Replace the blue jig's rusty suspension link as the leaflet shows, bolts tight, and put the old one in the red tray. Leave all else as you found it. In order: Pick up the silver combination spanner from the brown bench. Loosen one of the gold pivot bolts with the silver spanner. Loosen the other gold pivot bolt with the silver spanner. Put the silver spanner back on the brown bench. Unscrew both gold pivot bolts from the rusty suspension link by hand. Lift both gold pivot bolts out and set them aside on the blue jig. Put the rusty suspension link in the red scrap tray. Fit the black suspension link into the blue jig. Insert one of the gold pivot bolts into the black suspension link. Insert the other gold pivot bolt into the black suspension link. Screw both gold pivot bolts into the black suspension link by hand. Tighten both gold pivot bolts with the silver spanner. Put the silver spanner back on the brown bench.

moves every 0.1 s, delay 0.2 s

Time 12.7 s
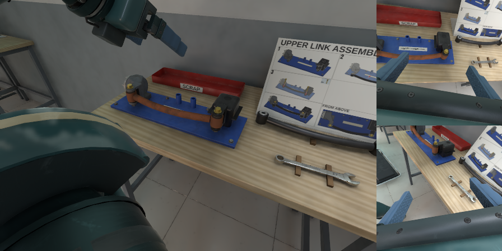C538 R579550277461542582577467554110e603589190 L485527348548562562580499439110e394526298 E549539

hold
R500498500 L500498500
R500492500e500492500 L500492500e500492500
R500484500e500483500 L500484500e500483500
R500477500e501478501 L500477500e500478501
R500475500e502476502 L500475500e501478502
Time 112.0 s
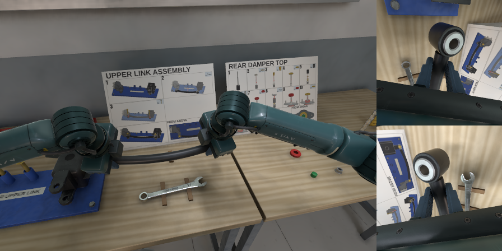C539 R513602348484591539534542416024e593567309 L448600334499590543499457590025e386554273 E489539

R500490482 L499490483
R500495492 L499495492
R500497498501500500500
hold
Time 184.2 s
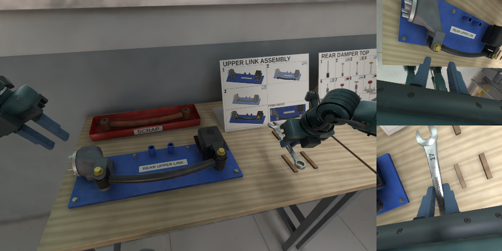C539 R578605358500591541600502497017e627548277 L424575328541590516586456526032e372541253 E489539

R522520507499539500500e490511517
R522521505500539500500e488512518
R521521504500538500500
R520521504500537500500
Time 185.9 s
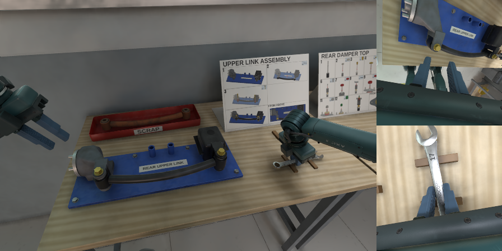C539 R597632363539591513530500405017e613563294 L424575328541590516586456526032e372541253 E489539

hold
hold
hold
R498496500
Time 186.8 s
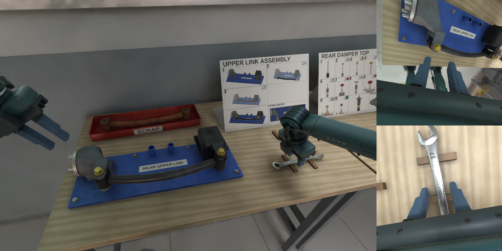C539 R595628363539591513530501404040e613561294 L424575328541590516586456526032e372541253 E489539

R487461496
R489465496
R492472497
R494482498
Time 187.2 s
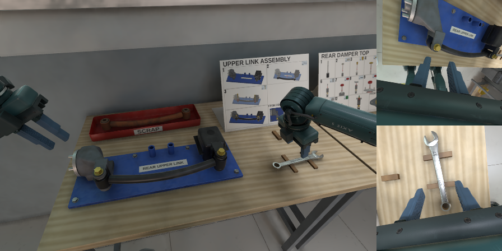C539 R589612361539591513530501405063e614557295 L424575328541590516586456526032e372541253 E489539

R496490500
R499496500
hold
hold
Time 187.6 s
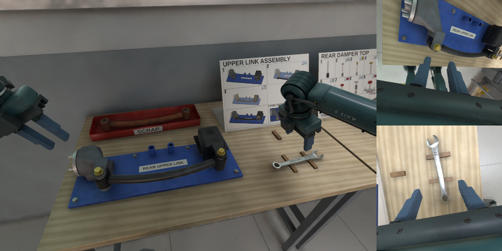C539 R587602360539591513530501404070e614555296 L424575328541590516586456526032e372541253 E489539

hold
hold
hold
hold
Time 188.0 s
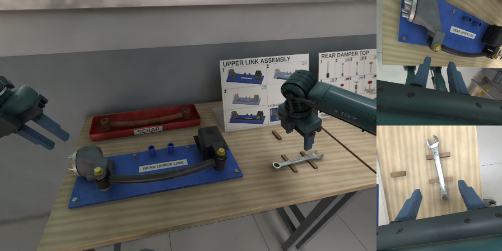C539 R587602360539591513530501404070e614555296 L424575328541590516586456526032e372541253 E489539

hold
hold
hold
hold
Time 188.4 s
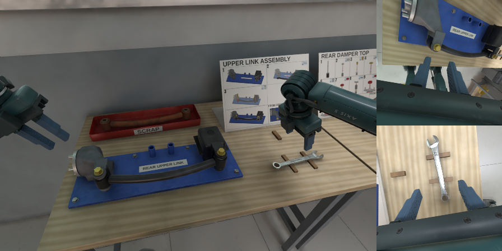C539 R587602360539591513530501404070e614555296 L424575328541590516586456526032e372541253 E489539

done
